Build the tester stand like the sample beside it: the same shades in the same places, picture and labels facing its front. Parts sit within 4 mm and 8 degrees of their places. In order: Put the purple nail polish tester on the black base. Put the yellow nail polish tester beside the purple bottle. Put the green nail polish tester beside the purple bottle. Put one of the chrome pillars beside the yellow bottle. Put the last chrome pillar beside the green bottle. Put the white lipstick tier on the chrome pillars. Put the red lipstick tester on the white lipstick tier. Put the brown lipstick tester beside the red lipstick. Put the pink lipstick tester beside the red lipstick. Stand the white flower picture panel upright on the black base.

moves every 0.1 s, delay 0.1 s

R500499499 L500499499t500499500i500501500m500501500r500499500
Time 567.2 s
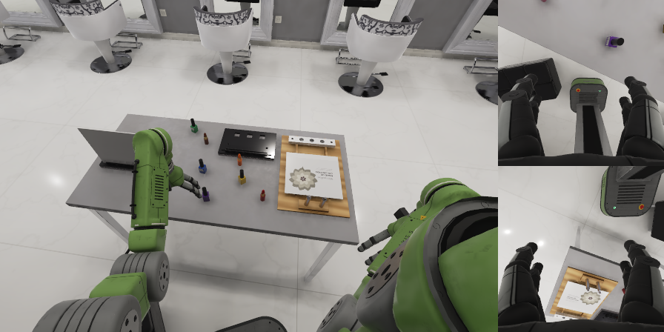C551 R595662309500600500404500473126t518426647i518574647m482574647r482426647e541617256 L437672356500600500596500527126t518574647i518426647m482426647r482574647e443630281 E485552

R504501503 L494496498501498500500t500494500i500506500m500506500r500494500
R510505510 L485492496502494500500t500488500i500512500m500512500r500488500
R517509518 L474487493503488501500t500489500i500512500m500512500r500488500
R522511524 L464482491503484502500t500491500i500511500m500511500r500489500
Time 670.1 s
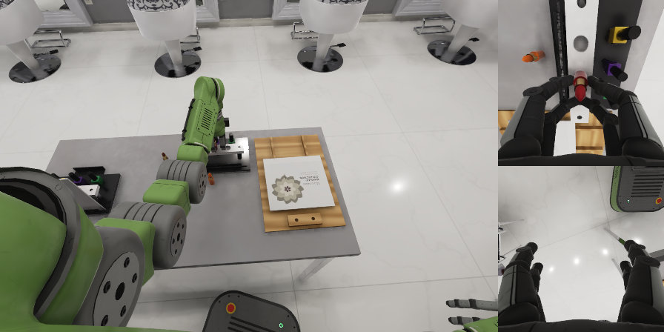C555 R642669255500600500404500527126t518426647i518574647m482574647r482426647e568622236 L469678397501600500493500600016t518515646i518483646m482493646r482504646e460616320 E516556

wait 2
Lt500493497i500509497m500509496r500490495
Lt500498499i500503499m500503499r500497499
Lt500501500i500499500m500499500r500501500
Lt500501500i500499500m500499500
Lt500502500i500498500m500498500r500502500
Lt500502500i500498500m500498500r500502500
Lt500506500i500494500m500493500r500507500
Lt500511500i500489500m500484500r500518500
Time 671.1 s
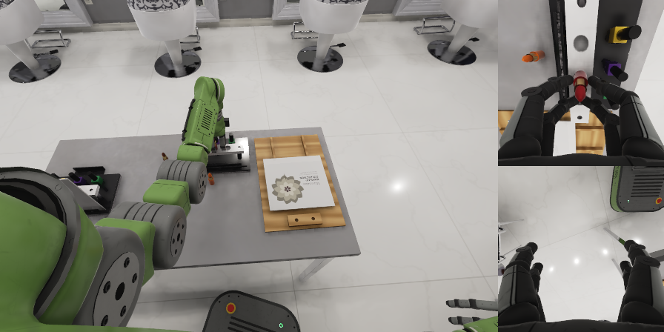C555 R642669255500600500404500527126t518426647i518574647m482574647r482426647e568622236 L469678396501600500493500600022t518518646i518480646m482490646r482507646e460617319 E516556

Lt500508500i500491500r500518500
Lt500503500i500496500
Li500501500m500495500
Li500503500
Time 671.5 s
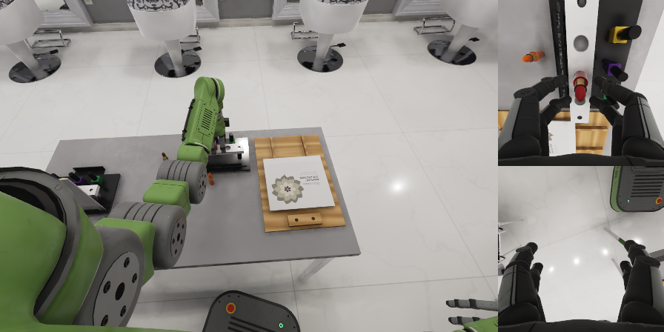C555 R642669255500600500404500527126t518426647i518574647m482574647r482426647e568622236 L469678396501600500493500600039t518526646i518471646m482475646r482525646e460617319 E516556

L499497499
L499487499
L499474499
L500462499
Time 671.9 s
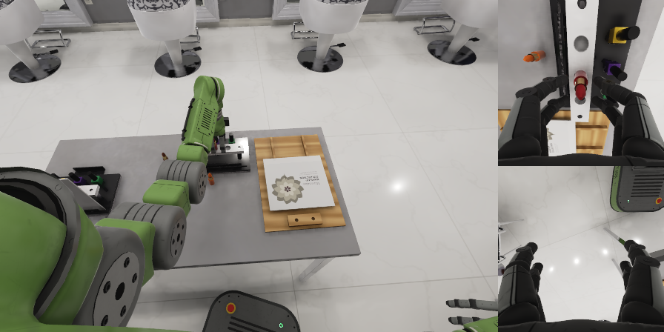C555 R642669255500600500404500527126t518426647i518574647m482574647r482426647e568622236 L469675396501600500493500600036t518526646i518474646m482474646r482526646e460616319 E516556

L500457499
L500461499
L500469499
L499483499
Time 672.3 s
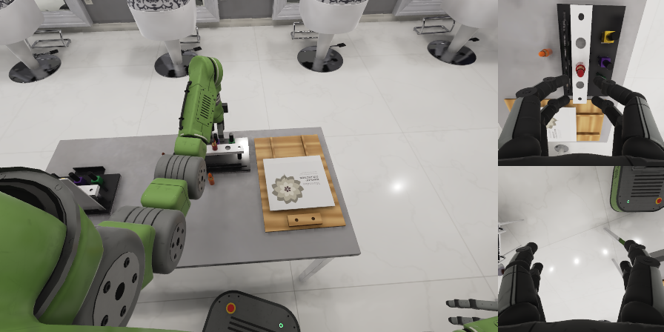C555 R642669255500600500404500527126t518426647i518574647m482574647r482426647e568622236 L469658397501600501493499600036t518526646i518474646m482474646r482526646e461611321 E516556

L499494500
hold
hold
B501500499
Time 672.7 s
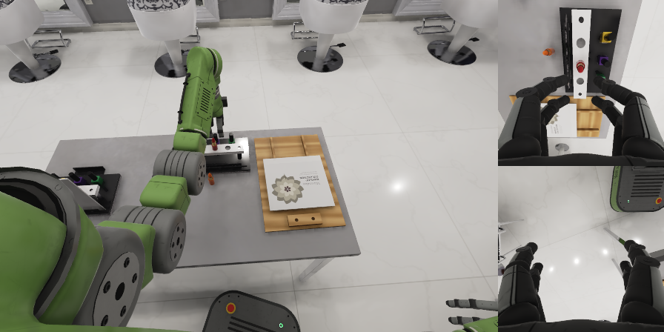C555 R642669255500600500404500527126t518426647i518574647m482574647r482426647e568622236 L469656397501600500493500600036t518526646i518474646m482474646r482526646e461610321 E516556

B507495492
B519487480
B531479468
B538474460
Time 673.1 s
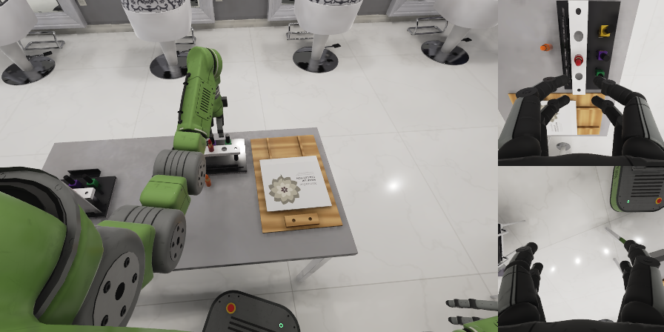C555 R643668256501600500404501527126t518426647i518574647m482574647r482426647e573622239 L470655398502600501493500600036t518526646i518474646m482474646r482526646e467610326 E516556

B539472458
B535475462
B525483473
B512492486
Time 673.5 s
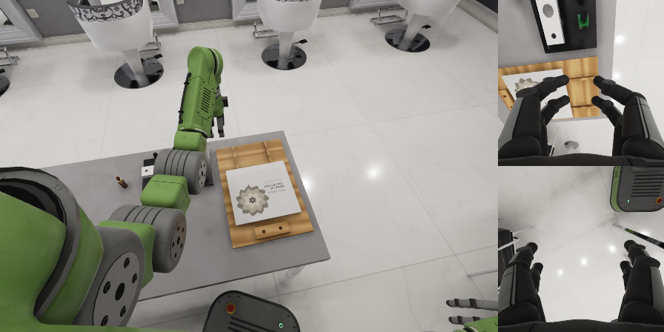C555 R640670254500600499404500526126t518426647i518574647m482574647r482426647e566621234 L468656396500600499493501600036t518526646i518474646m482474646r482526646e459610320 E516556

hold
hold
hold
hold
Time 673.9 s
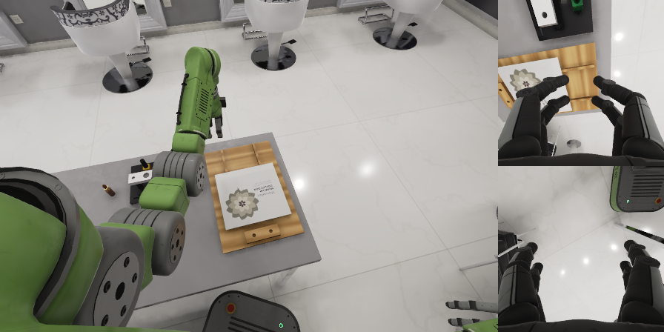C555 R641668255501600500404501527126t518426647i518574647m482574647r482426647e568622237 L468655397502600501492500600036t518526646i518474646m482474646r482526646e461610322 E516556

hold
hold
hold
hold
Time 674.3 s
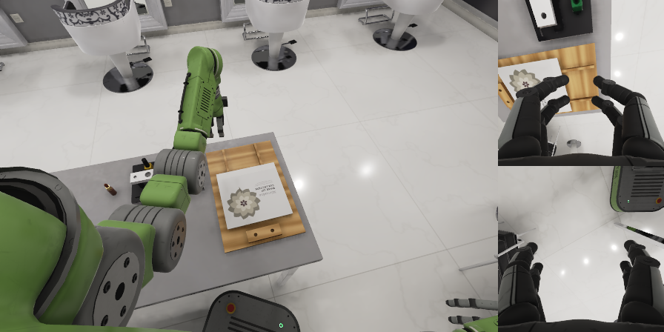C555 R641670255500600500404500526126t518426647i518574647m482574647r482426647e567622236 L468656396501600500493500600036t518526646i518474646m482474646r482526646e460610321 E516556

hold
L487501496500496500500
L478504497500491500500
L466506496500486500500
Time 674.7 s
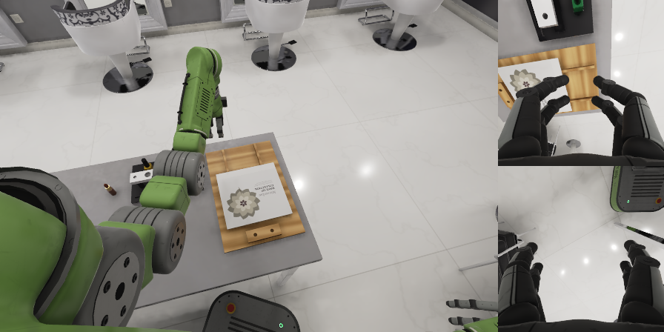C555 R642669255500600500404500527126t518426647i518574647m482574647r482426647e568622237 L466656396501600500489500599036t518526646i518474646m482474646r482526646e459611321 E516556

L457507494500483500500
L451507492500480500500
L449507490500479500500
L448508489500479500500
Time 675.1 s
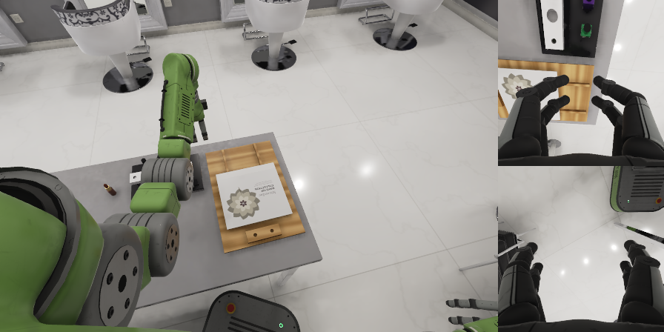C555 R641669255500600500404500527126t518426647i518574647m482574647r482426647e568622236 L447659393501600500463500593036t518526646i518474646m482474646r482526646e450614317 E516556

L449509489500479501500
L450508489500479501500
L450508488500479500500
L450508486500479500500
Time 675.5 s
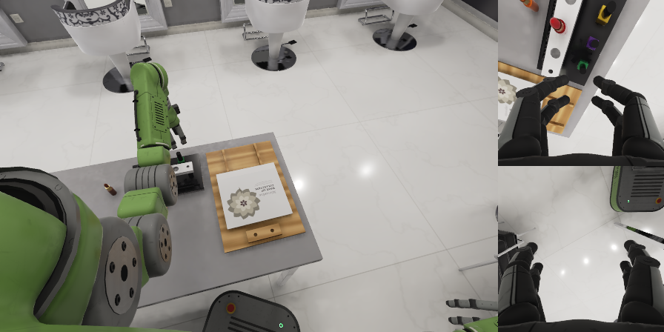C555 R642669255500600500404500527126t518426647i518574647m482574647r482426647e568622237 L426663389501600501436500577036t518526646i518474646m482474646r482526646e441617315 E516556

L451508484499479501500
L451507483500480501500
L452508481500479500500
L453508479500479500500
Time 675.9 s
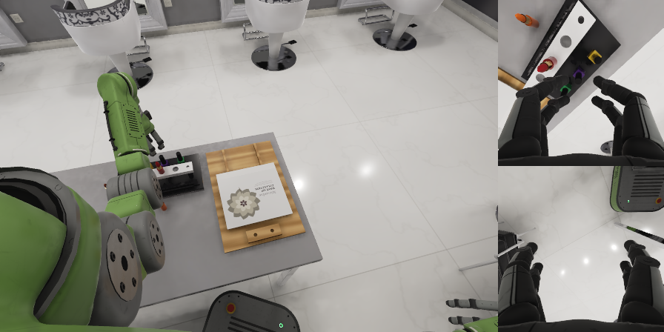C555 R642669255500600500404500527126t518426647i518574647m482574647r482426647e568622236 L405667382501600501416500554036t518526646i518474646m482474646r482526646e432618311 E516556

L453508477500479501500
L454508476500479501500
L455508475499480501500
L456508476499480501500
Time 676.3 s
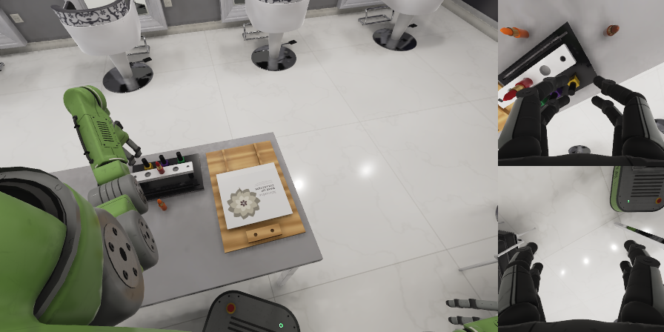C555 R642669255500600500404500527126t518426647i518574647m482574647r482426647e568622237 L385671373501600501403501525036t518526646i518474646m482474646r482526646e424619307 E516556

L459509477500481500500
L465510480500484500500
L472512483500487501500
L483512490500492501500
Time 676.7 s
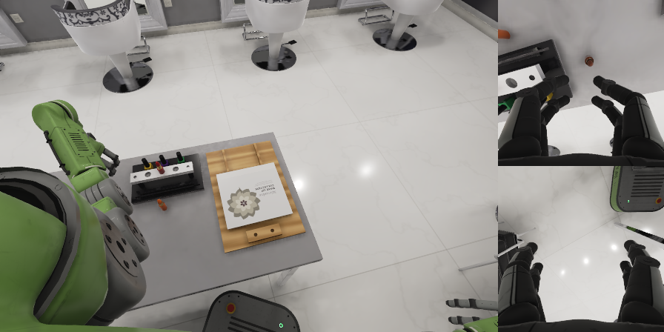C555 R642669255500600500404500527126t518426647i518574647m482574647r482426647e569622237 L368675364501600500400501499036t518526646i518474646m482474646r482526646e417618304 E516556

L493512495500496501500
L498507498
L499504497
L500501498
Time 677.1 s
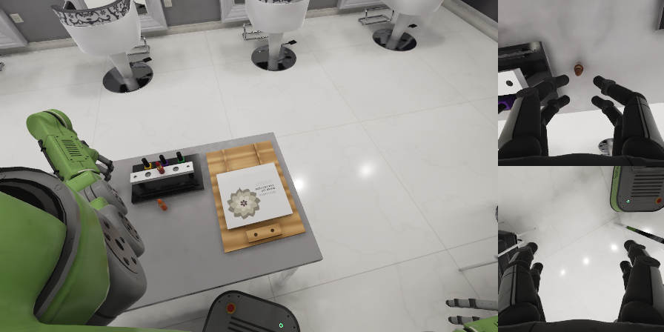C555 R642669255500600500404500527126t518426647i518574647m482574647r482426647e569622237 L365680362500600500400500493036t518526646i518474646m482474646r482526646e416619304 E516556

L500501498
hold
hold
hold
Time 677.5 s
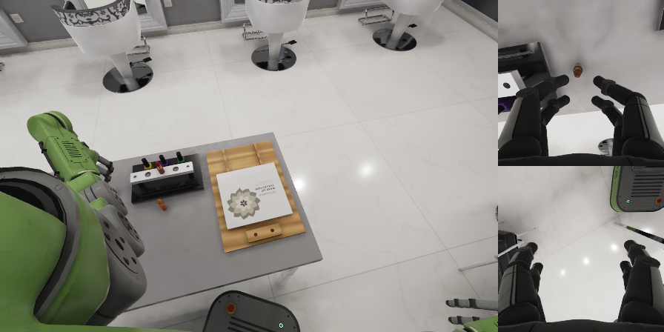C555 R642669255500600500404500527126t518426647i518574647m482574647r482426647e568622237 L365680362500600500400500493036t518526646i518474646m482474646r482526646e416619304 E516556

hold
hold
L502498499
hold
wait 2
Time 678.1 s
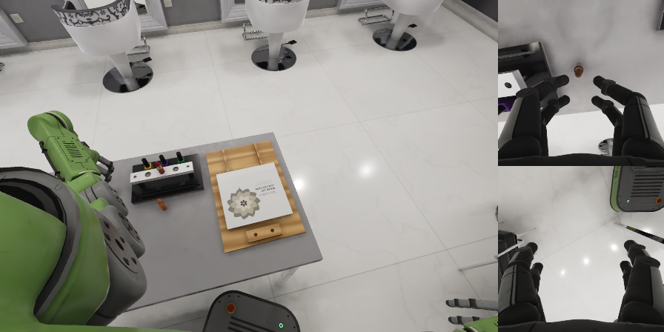C555 R642669255500600500404500527126t518426647i518574647m482574647r482426647e568622237 L365680362500600500400500493036t518526646i518474646m482474646r482526646e416619304 E516556

L502509501500491500500
L504520501500484500500
L504530501500487499500
L502533500501494500500
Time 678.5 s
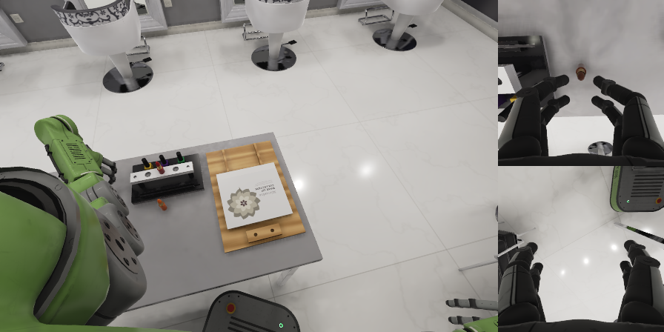C555 R642669255500600500404500527126t518426647i518574647m482574647r482426647e568622237 L366688362501600500403500478036t518526646i518474646m482474646r482526646e416619304 E516556

L501530499501498500500
L500522499
L500511499
hold
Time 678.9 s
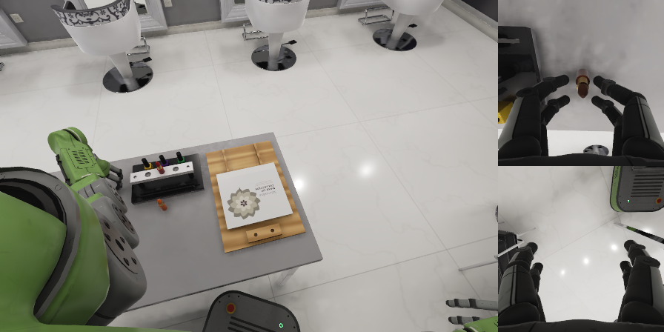C555 R642669255500600500404500527126t518426647i518574647m482574647r482426647e569622237 L366698362501600500403501476036t518526646i518474646m482474646r482526646e415619305 E516556

hold
hold
Lt500495500i500504500m500505500r500495500
hold
Lt500495500i500504500
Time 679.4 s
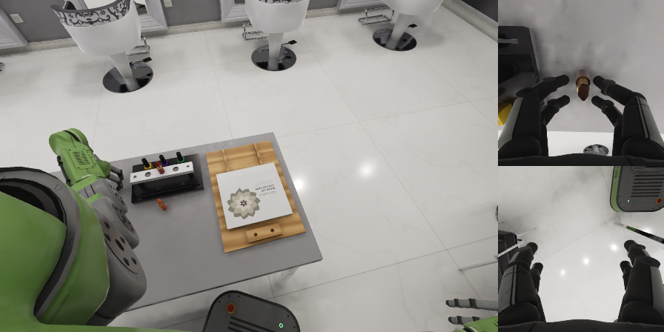C555 R642669255500600500404500527126t518426647i518574647m482574647r482426647e568622237 L366698362501600500403501476032t518523646i518476646m482476646r482524646e415619305 E516556

Lt500495500i500504500m500504500r500495500
Lt500495500i500504500m500504500r500495500
Lt500495500i500504500m500504500
Lt500495500i500504500m500504500r500495500
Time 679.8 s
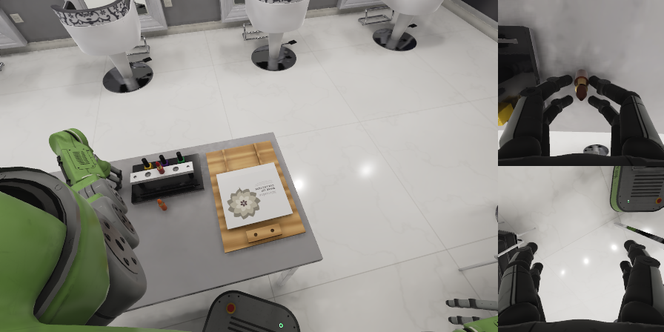C555 R642669255500600500404500527126t518426647i518574647m482574647r482426647e568622237 L366698362501600500403501476021t518517646i518480646m482481646r482518646e415619305 E516556

Lt500495500i500504500m500504500r500495500
Lt500501500i500499500m500504500r500495500
Lm500504500r500495500
Lm500504500r500495500
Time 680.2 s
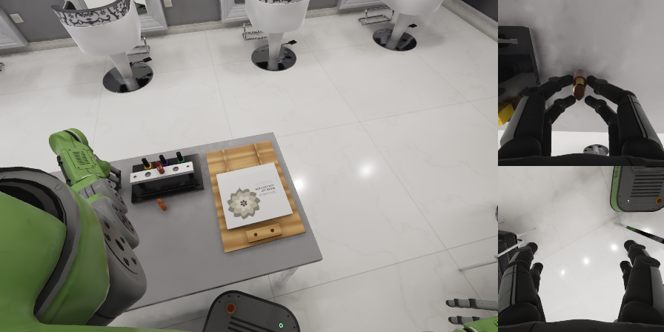C555 R642669255500600500404500527126t518426647i518574647m482574647r482426647e568622237 L366698362501600500403501476019t518516647i518480647m482485646r482513647e415619305 E516556

Lm500505500r500495500
Lm500505500r500495500
Lm500505500r500495500
Lm500505500r500496500
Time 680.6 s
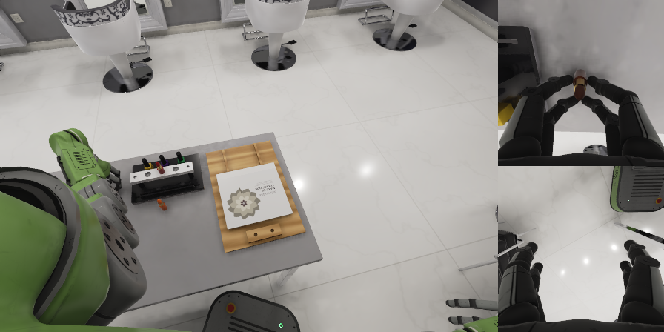C555 R642669255500600500404500527126t518426647i518574647m482574647r482426647e568622237 L366698362501600500403501476020t518517647i518480646m482491647r482507647e415619305 E516556

Lm500505500
Lt500496499i500505499m500505498r500495498
Lt500497500i500502500m500503499r500498499
Lt500495500i500505500
Lt500497499i500504499m500506498r500494498
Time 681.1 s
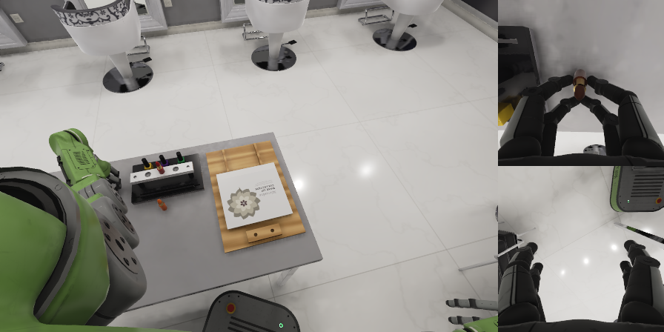C555 R642669255500600500404500527126t518426647i518574647m482574647r482426647e568622237 L366698362501600500403501476018t518515647i518481647m482493647r482506647e415619305 E516556

Lt500494497i500510496m500511495r500489495
Lt500492496i500514495m500515493r500485493
L500496499i500513495
L500489499t500491496m500515493r500485493
L500479499
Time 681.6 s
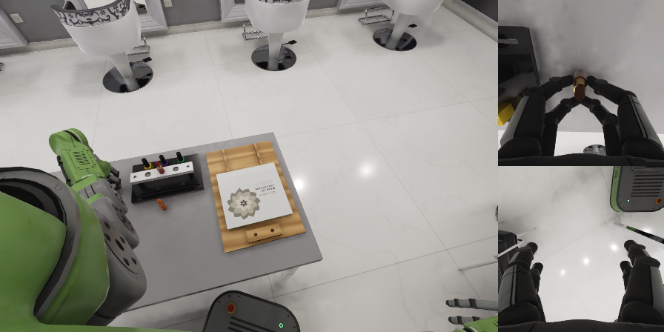C555 R642669255500600500404500527126t518426647i518574647m482574647r482426647e569622237 L366697362501600500403501476016t518514646i518482646m482494647r482505647e416620305 E516556

L501468500
L504458500500497500500
L511451501500494500500
L521454502500489500500
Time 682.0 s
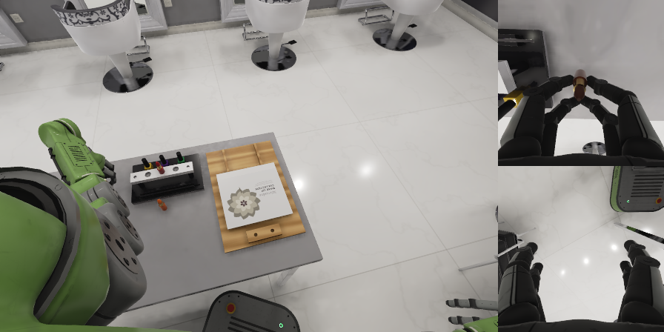C555 R642669255501600500404501527126t518426647i518574647m482574647r482426647e569622237 L367683363500600501404500473016t518514646i518482646m482494647r482505647e418621303 E516556

L533464504499482499500
L541475506499477499500
L544481507499476500500
L544485506499476500500
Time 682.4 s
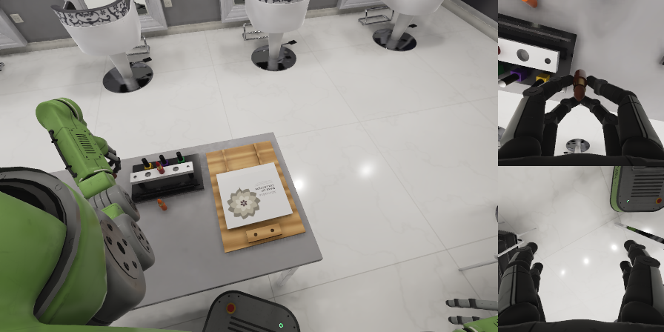C555 R642669255501600500404501527126t518426647i518574647m482574647r482426647e568622237 L381669365500600501414500449016t518514646i518482646m482494647r482505647e426623303 E516556

L542487506499476499500
L537492505500479499500
L531500504500482499500
L521507502499488499500
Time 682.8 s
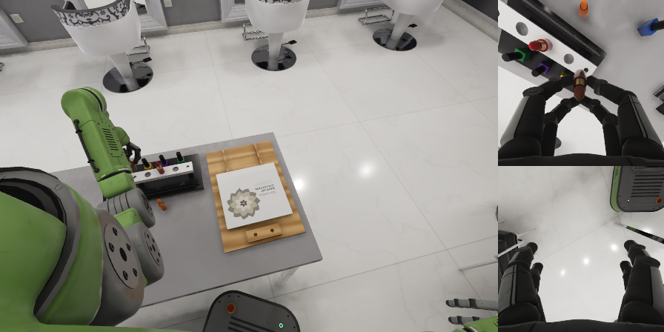C555 R642669255500600500404500527126t518426647i518574647m482574647r482426647e568622237 L398665368499600501435500424016t518514646i518482646m482494647r482505647e433626302 E516556

L510510501
L502509500500498500500
L500507499
L500503499
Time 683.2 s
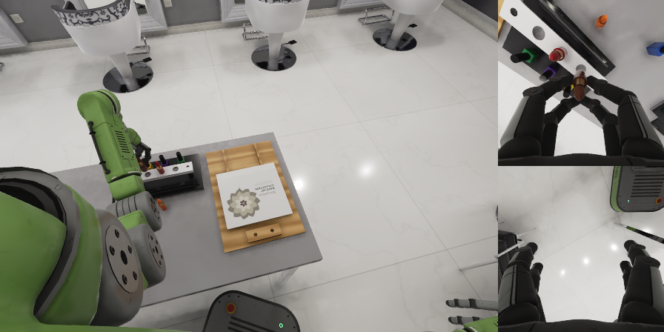C555 R642669255500600500404500527126t518426647i518574647m482574647r482426647e568622236 L402669368500600500442500418016t518514646i518482646m482494647r482505647e434627302 E516556

L500501499
L500500499
hold
hold
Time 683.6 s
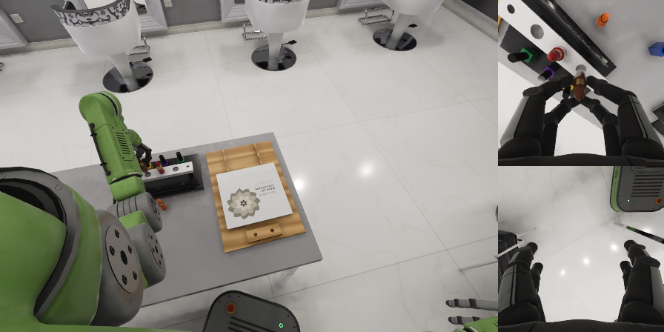C555 R642669255500600500404500527126t518426647i518574647m482574647r482426647e568622237 L402670368500600500442500419016t518514646i518482646m482494647r482505647e434627302 E516556

hold
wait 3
L501505497501500499500
L501510496502500499500
L500513497
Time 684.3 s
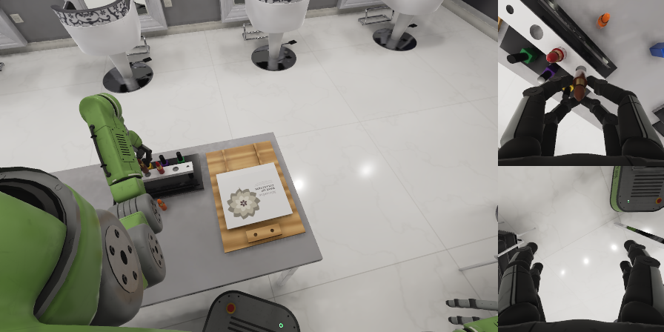C555 R642669255500600500404500527126t518426647i518574647m482574647r482426647e568622237 L402672368501600501442501419016t518514646i518482646m482494647r482505647e434629300 E516556

L500513499
L500512499
L500511499
L500507499
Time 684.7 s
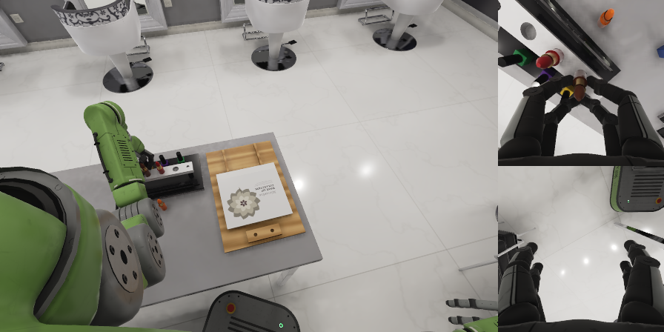C555 R642669255500600500404500527126t518426647i518574647m482574647r482426647e568622237 L402677368501600501442501419016t518514646i518482646m482494647r482505647e435630299 E516556

L500502499
L500500498
hold
hold
